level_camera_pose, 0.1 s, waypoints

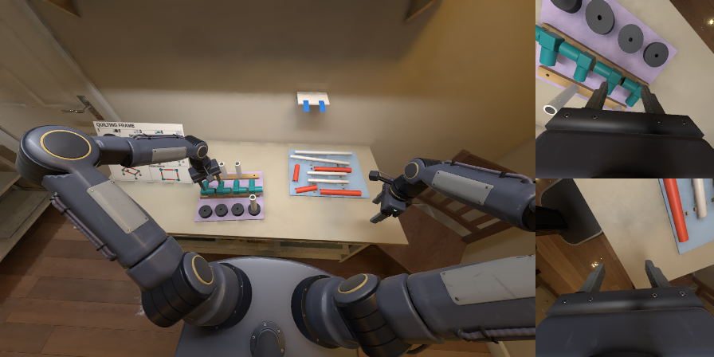R 383 580 280, -8 100 1, 42 3 91, 73. L -248 651 439, 0 100 0, -88 0 -48, 59. Base. Camera 780, 0 81 59, 100 0 0
R596645320492600501542503591073 L438663360500600500412500452059 B500500500

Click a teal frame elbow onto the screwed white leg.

R601643319490600501540503591073 L435663361500600500417500445063
